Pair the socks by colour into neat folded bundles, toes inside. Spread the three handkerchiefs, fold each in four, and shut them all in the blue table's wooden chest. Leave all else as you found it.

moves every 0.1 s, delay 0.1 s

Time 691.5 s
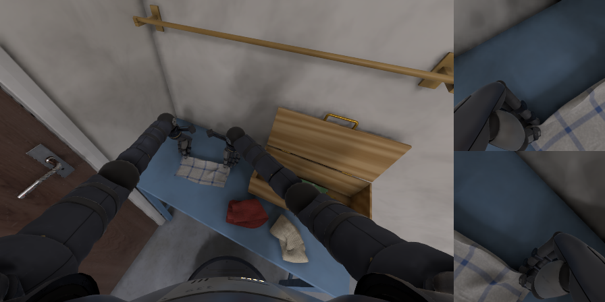C551 R501668368477589461519544588000t515538625i522551626m504551625r487547622l472549609e554606299 L453668381499589455472456415000t515468624i521454624m504454625r487453622l472451609e434594307 E500552

Rt500499499i499507500m500509500r500510500l499511501 Lt500498499i500489503m500488501r500490500l499490501
Rt500490500i500514500m500512500r499521502l500517500 Lt500504500i500481502m500484501r499479502l500484500
Rt500488500i500516500m500513500r500515500 Lt500507501i500481502m500488500r500485500
Ri500510500l501506499 Lt500507501i500486500m500490500l501495499
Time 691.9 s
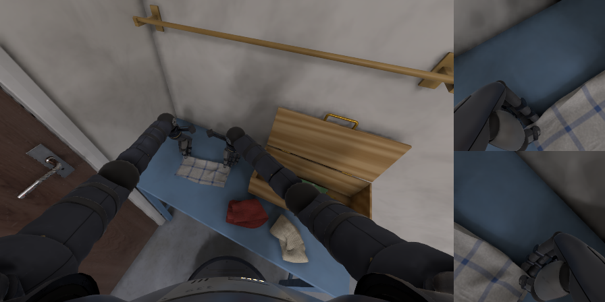C551 R501668368477589461519544588017t515531624i521563626m504563625r487565623l472564610e554606299 L453668381499589455472456415015t515470624i521439627m504439625r487435623l472436610e434594307 E500552

Rt500496500m500504500l501504500 Lt500503500i500494499l500495500
Ll500496500
Ri500499500l500503500 Li500500499
hold
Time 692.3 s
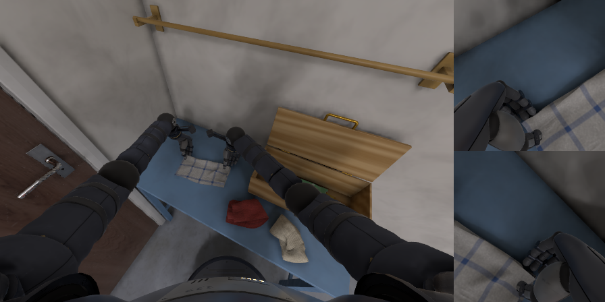C551 R501668368477589461519544588025t515527624i521567625m504567625r487566622l473569609e554606299 L453668381499589455472456415024t515473624i521434625m504434626r487434622l472432609e434594307 E500552

hold
L500499500
R500499500
L500499500
R501498501 L500498501
R501497502 L500497501
R501495502 L501496502
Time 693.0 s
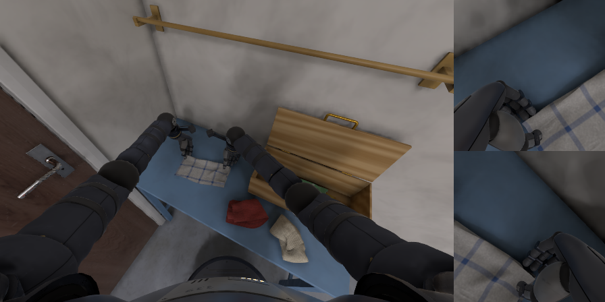C551 R502668368477589461519544588024t515527624i521566625m504567625r487566622l472569609e554606299 L453667382499589455472456415024t515473624i521434625m504434626r487434622l472431609e434593308 E500552

R500493503 L501494503
R501491504 L502491504
R501489504 L502488504
R501487504 L501486504
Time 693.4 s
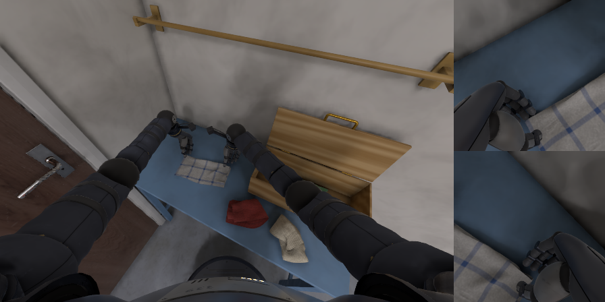C551 R502664370477589461519543588024t515527624i521566625m504567625r487566622l472569609e555605300 L454664383499589455472456415024t515473624i521434625m504434626r487434622l472431609e434592309 E500552

R501486503 L500486503
R501486501 L500486502
R500491501 L500491500
R500497500
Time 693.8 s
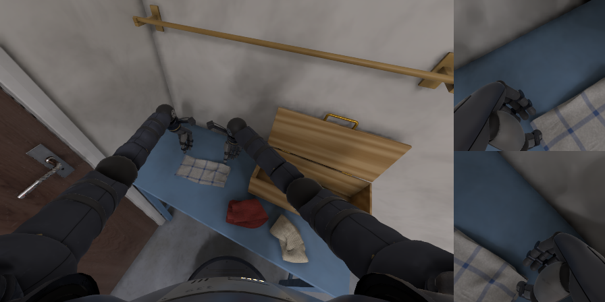C551 R502658371477589461519543588024t515527624i521566625m504567625r487566622l472569609e555604301 L454658384499589455472457414024t515473624i521434625m504434626r487434622l472431609e433591309 E500552

hold
L500500500
R500500500500499500500t500496500i500505500m500504500r500505500l500505500
R499498499501497499500t500487500i500513500m500513500r500514500l500513500 L499498500501501500500
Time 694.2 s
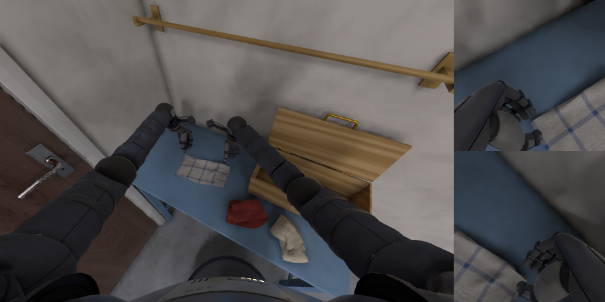C551 R502658371477589461519544588026t515526624i521567625m504568625r487567622l472570609e555604301 L454658384499589455472456415024t515473624i521434625m504434626r487434622l472431609e433591309 E500552

R497496499502495499500t500486500i500514500m500514500r500514500l500513500 L498496500
R495494499504491499500l500509500 L496495500502501499500
R493493498505488498500 L495493500503501499500
R493493498506488498500 L495492499504501499500
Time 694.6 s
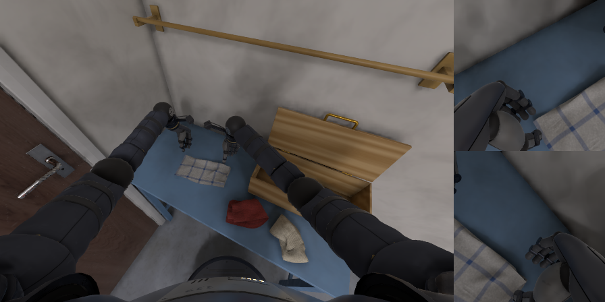C551 R500656370484592463508538592053t515513624i521581625m504581625r487581622l472584610e556604301 L452656384499591458470459414024t515473624i521434625m504434626r487434622l472431609e430592307 E500552

R493494498506488499500 L495492499504502499500
R493495498505487499500 L495493499503502499500
R493495498505487499500 L495492499503501499500
R493495498505488499500 L495493499504501499500
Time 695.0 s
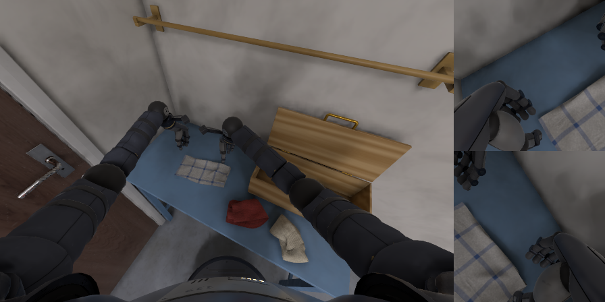C551 R497654370493595469490530595054t515512624i521581625m504581625r487581622l472584610e557604301 L450653384499593463467465412024t515473624i521434625m504434626r487434622l472431609e425595304 E500552

R493497498505488499500 L494493498504501499500
R492497498504488500500 L495493498504502499500
R492497497504488500500 L494493498504502499500
R492498497505488500500 L495493498503501499500
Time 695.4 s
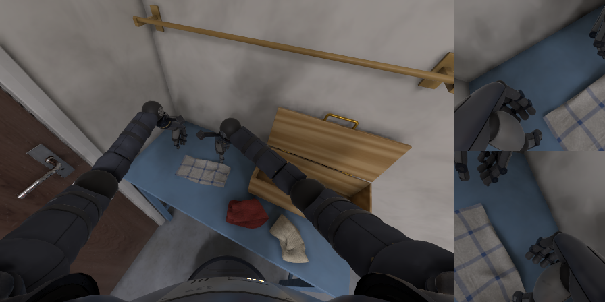C551 R494652369499597475473524593054t515512624i521581625m504581625r487581622l472584610e558604301 L448650384500595469465471411024t515473624i521434625m504434626r487434622l472431609e420597301 E500552

R492499497504488500500 L495493498503501499500
R492499498504488500500 L496494498504501498500
R492499498504488501500 L495494498504501498500
R491500497503488501500 L494494497504501499500
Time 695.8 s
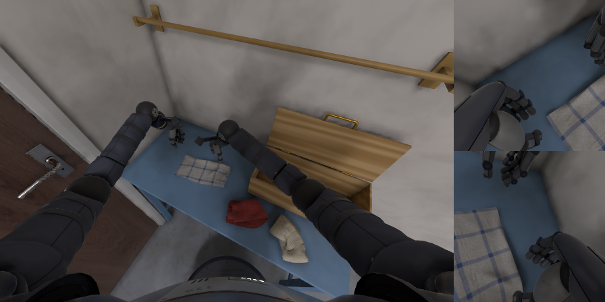C551 R491652368502598481456518588054t515512624i521581625m504581625r487581622l472584610e559605301 L445647383502597475463477410024t515473624i521434625m504434626r487434622l472431609e416598297 E500552

R491502497504488500500 L495494496504501499500
R491502497504487501500 L495494497504501499500
R490502497504487501500 L495494497504501499500
R490503498504487501500 L495494496504501498500
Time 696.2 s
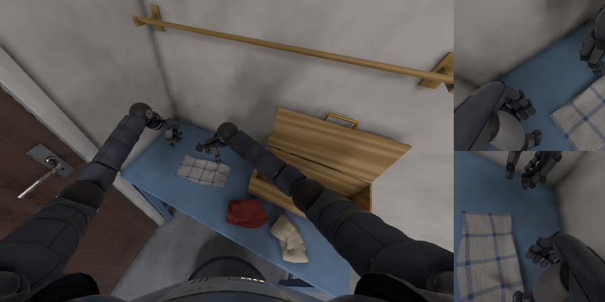C551 R487653367505599488439512578054t515512624i521581625m504581625r487581622l472584610e559605301 L443644382502598481461483409024t515473624i521434625m504434626r487434622l472431609e412600293 E500552

R490503497503487501500 L495494496504502498500
R490503497503487501500 L495495496504502498500
R490504497503487501500 L495494496505501498500
R490504497503487501500 L495495495505501498500
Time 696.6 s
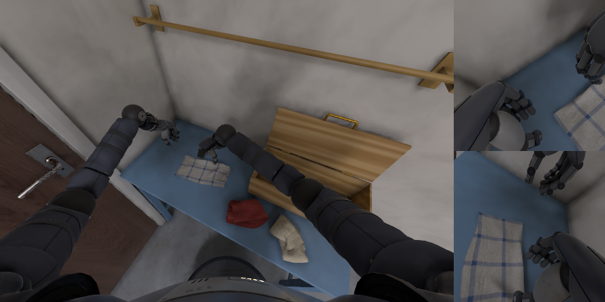C551 R482655366505600494424508565054t515512624i521581625m504581625r487581622l472584610e558604301 L441642380505599488459491409024t515473624i521434625m504434626r487434622l472431609e408601289 E500552

R490504497502487502500 L494495495504501498500
R491505497502487502500 L494495495504501498500
R491507497501487502500 L494495494505501498500
R490508496501486503500 L495495494505501498500
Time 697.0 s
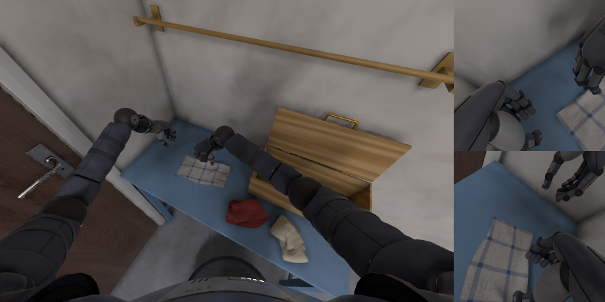C551 R478657365503600498412504548054t515512624i521581625m504581625r487581622l472584610e555603302 L438640378508600495457499410024t515473624i521434625m504434626r487434622l472431609e404602284 E500552

R490509496501485503500e493495504 L495495494505501498500
R490513496501485502500e492492506 L494496494504501498500e489500488
R492515497501487502500e491492506 L495496494504501497500
R495517498500492501500e491493504 L495496494505501497500
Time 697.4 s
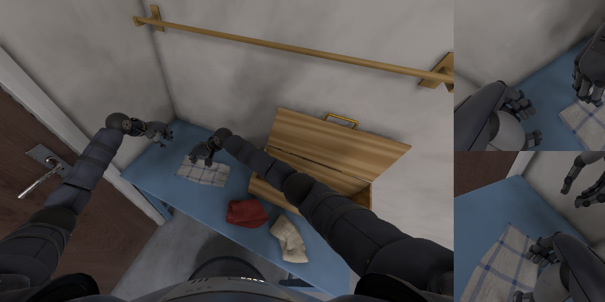C551 R473663363500600499404500528054t515512624i521581625m504581625r487581622l472584610e551600304 L436637376511599502456507411024t515473624i521434625m504434626r487434622l472431609e399603278 E500552

R498518499e493495503 L495496493505501498500
R500516499e495498501 L495496494504500499500
R500512500e496498499 L497497496503500499500
R500507500 L499499498
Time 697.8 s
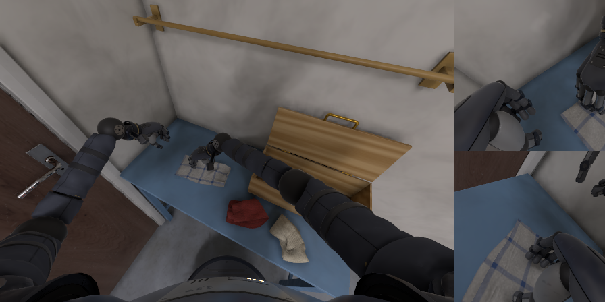C551 R473669363500600499403500525054t515512624i521581625m504581625r487581622l472584610e548599305 L434636374514599508455514411024t515473624i521434625m504434626r487434622l472431609e397604273 E500552

hold
hold
R501499500
R501500500
R501502499501500501500
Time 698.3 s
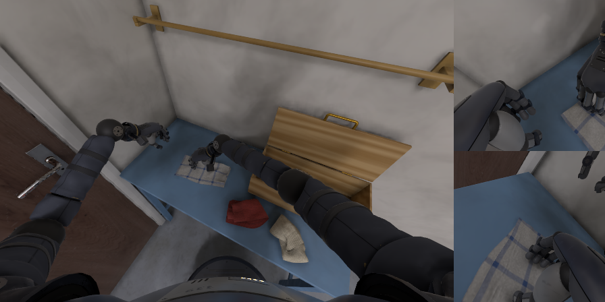C551 R473670363500600499403500525054t515512624i521581625m504581625r487581622l472584610e548599305 L434636374514599509455514412024t515473624i521434625m504434626r487434622l472431609e397604273 E500552

R502503499
R502502500501499501500
R501501500e503499502
Re502498502
